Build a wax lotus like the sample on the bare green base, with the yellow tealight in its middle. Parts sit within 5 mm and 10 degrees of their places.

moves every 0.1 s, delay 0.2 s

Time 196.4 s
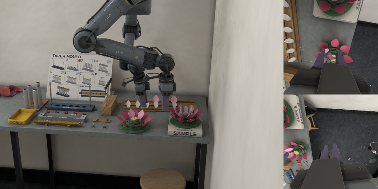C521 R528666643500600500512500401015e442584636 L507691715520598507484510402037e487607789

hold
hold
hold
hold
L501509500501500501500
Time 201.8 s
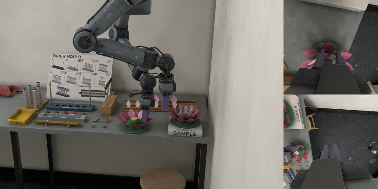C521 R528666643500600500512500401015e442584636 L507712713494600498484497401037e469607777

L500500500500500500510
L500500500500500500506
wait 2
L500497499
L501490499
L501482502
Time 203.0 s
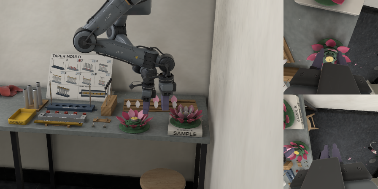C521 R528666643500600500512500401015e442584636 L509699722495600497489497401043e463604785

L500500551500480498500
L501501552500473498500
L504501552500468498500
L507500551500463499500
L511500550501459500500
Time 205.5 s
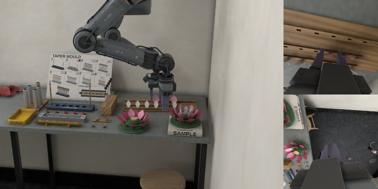C521 R528666643500600500512500401015e442584636 L524714792500600498600500498043e458605763

hold
hold
L500500500
L500500500500500500490
hold
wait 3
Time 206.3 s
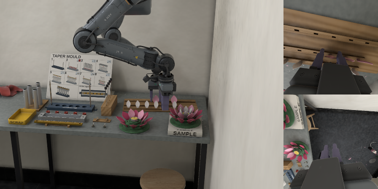C521 R528666643500600500512500401015e442584636 L524715792500600498600500498043e459605764

hold
L500499500
L500492500
L500482500
L499472500500501501500
L499465498500503501500
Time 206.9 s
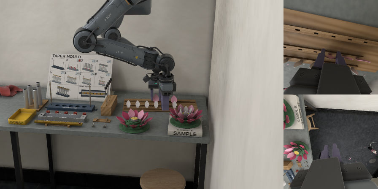C521 R528666643500600500512500401015e442584636 L524711792500600498600500498037e457604763

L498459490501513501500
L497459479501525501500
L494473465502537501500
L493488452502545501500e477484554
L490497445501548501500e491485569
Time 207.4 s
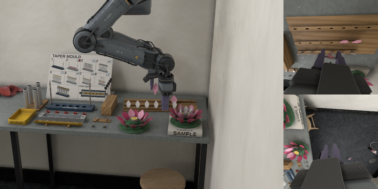C521 R528666643500600500512500401015e442584636 L523691780498600502589502455037e445599764

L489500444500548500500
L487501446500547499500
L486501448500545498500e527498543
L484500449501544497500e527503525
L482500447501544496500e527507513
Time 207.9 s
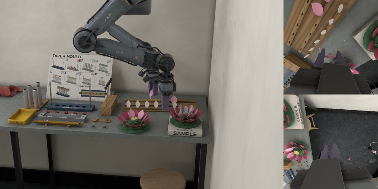C521 R528666643500600500512500401015e442584636 L518691754502600504530503405036e451593798

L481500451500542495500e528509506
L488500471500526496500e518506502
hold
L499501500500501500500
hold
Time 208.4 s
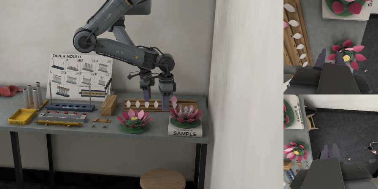C521 R528666643500600500512500401015e442584636 L511691735510599502475504403033e462597801

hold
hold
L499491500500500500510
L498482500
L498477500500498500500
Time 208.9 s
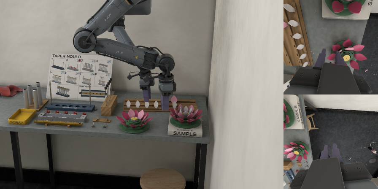C521 R528666643500600500512500401015e442584636 L511690735510600502475504403033e462596802

L499475500500494500500
L497476504500481502500
L496478508499468504500
L494480511499459505500
L494481512499455505500
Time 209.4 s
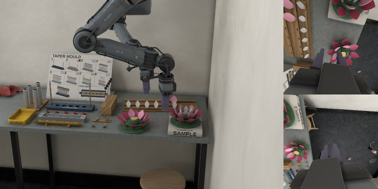C521 R528666643500600500512500401015e442584636 L509677737507600503502503400043e460594805

L497481509499455504500
L499482504500456503500
L503484497500458501500
L507486492500459500500e544508514
L509489490500460499500e543507510
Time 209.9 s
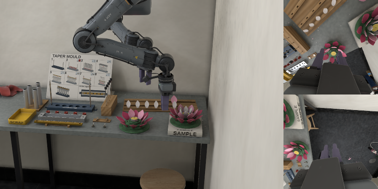C521 R528666643500600500512500401015e442584636 L508665739498600502581502441043e463595804

L511492491500461498500e534505505
L511495495499467498500e511503498
L510498499499476499500e492503493
L510501501499487500500e485503490
L510503502e486503490
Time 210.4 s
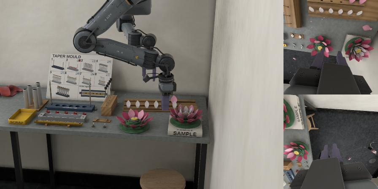C521 R528666643500600500512500401015e442584636 L513662736500600500600500494043e475598806

L506502501e492502494
L502501501
hold
hold
L507504502
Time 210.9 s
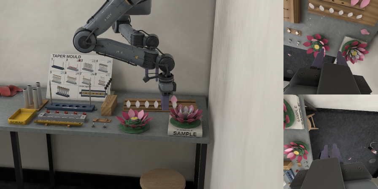C521 R528666643500600500512500401015e442584636 L516663736500600500600500498043e470599803

L516508505
L523513507500502500500
L530517509501505500500
L537521510501516499500
L544523509501527498500
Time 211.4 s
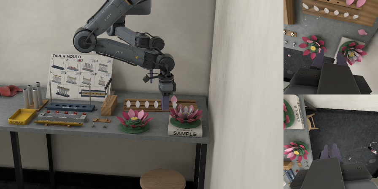C521 R528666643500600500512500401015e442584636 L525669739499600500600500494043e461602788

L545525507502534497500
L548524506502538497500
L547524508502541498500
L546524511502543498500
L543524516501544500500
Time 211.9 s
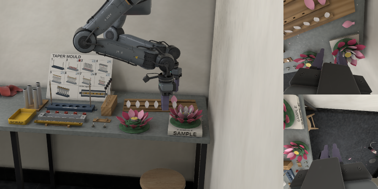C521 R528666643500600500512500401015e442584636 L550682744503600502576499435043e466607766

L540523520500545502500
L536522521499546502500
L529521519498544502500
L522520513499534501500
L517519507500522500500
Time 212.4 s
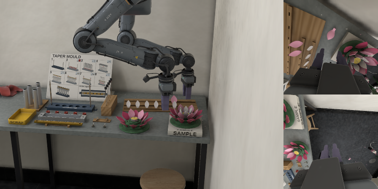C521 R528666643500600500512500401015e442584636 L571696755499600499496499400043e485611763

L510517503500511499500
L504513501
L500507501500501500500
L500502501500500500500
hold
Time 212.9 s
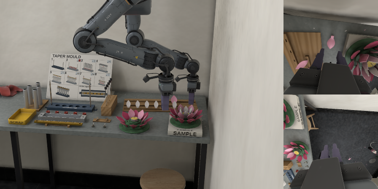C521 R528666643500600500512500401015e442584636 L575703756499600499480499402043e493611766

hold
L501509499500500500503
L502519499499500500500
L503524498
L502526498499499500500
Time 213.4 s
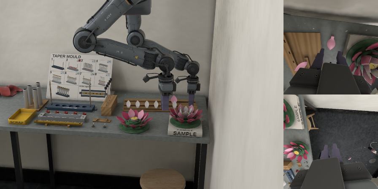C521 R528666643500600500512500401015e442584636 L575707756500600499481498402043e495610765

L501525499
L500522500
L500517500
L500512500
L500508500
